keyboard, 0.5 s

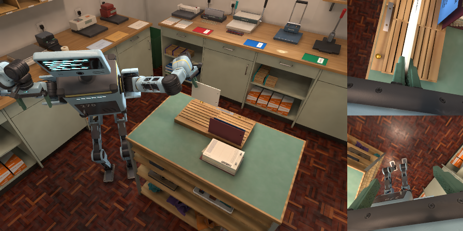R -672 732 839, 0 100 0, -99 0 -15, 110. L 156 930 1280, 41 87 -27, -55 0 -84, 4. Base. Camera 1166, 0 69 72, 100 0 0

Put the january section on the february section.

L> d4 r5 s24 i4 l2 x4
